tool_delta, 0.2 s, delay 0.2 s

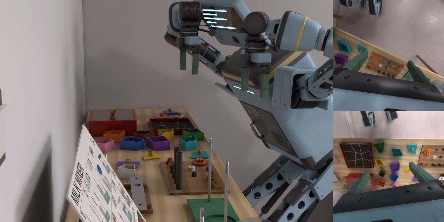R 84 252 1843, 0 100 0, 33 0 -94, 110. L 275 279 1557, 0 100 0, 33 0 -94, 110. Base. Camera 537, 0 22 98, 100 -1 0

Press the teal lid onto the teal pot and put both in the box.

R500499500500500500500 L500499500500500500500 B507531568
